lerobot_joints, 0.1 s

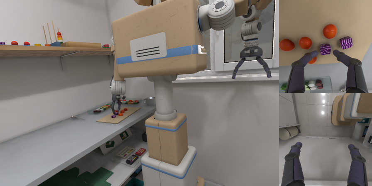R joints -32 128 14 138 -51 5 66, 248 -383 262, 0 0 -100, 0 100 0, 126, tips 0 -74 146, 0 74 147. L joints -22 -6 43 117 17 -94 -50, 97 496 39, -8 14 -99, -98 -17 5, 41, tips 0 29 146, 0 -29 147. Torso joints 691. Base. Camera -714 -370 381, 79 59 -18, 58 -81 -12
{"right_j1.pos": -31.5, "right_j2.pos": 128.3, "right_j3.pos": 14.2, "right_j4.pos": 138.4, "right_j5.pos": -51.2, "right_j6.pos": 5.4, "right_j7.pos": 65.9, "right_grip.pos": 100, "right_thumb_x.pos": 0.0, "right_thumb_y.pos": -74.4, "right_thumb_z.pos": 146.1, "right_index_x.pos": 0.0, "right_index_y.pos": 73.6, "right_index_z.pos": 146.7, "left_j1.pos": -21.6, "left_j2.pos": -6.4, "left_j3.pos": 43.4, "left_j4.pos": 116.6, "left_j5.pos": 16.9, "left_j6.pos": -94.3, "left_j7.pos": -49.9, "left_grip.pos": 33, "left_thumb_x.pos": 0.0, "left_thumb_y.pos": 29.1, "left_thumb_z.pos": 146.5, "left_index_x.pos": 0.0, "left_index_y.pos": -29.0, "left_index_z.pos": 147.0, "t1.pos": 691.4, "forward.pos": 0.0, "left.pos": 0.0, "turn_left.pos": 0.0}

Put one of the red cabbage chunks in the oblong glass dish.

{"right_j1.pos": -31.5, "right_j2.pos": 128.3, "right_j3.pos": 14.2, "right_j4.pos": 138.4, "right_j5.pos": -51.2, "right_j6.pos": 5.4, "right_j7.pos": 65.9, "right_grip.pos": 100, "right_thumb_x.pos": 0.0, "right_thumb_y.pos": -74.4, "right_thumb_z.pos": 146.1, "right_index_x.pos": 0.0, "right_index_y.pos": 73.6, "right_index_z.pos": 146.8, "left_j1.pos": -20.9, "left_j2.pos": -7.3, "left_j3.pos": 44.0, "left_j4.pos": 114.1, "left_j5.pos": 16.4, "left_j6.pos": -91.5, "left_j7.pos": -51.5, "left_grip.pos": 33, "left_thumb_x.pos": 0.0, "left_thumb_y.pos": 29.2, "left_thumb_z.pos": 146.5, "left_index_x.pos": 0.0, "left_index_y.pos": -29.2, "left_index_z.pos": 147.0, "t1.pos": 691.4, "forward.pos": 0.0, "left.pos": 0.0, "turn_left.pos": 0.0}
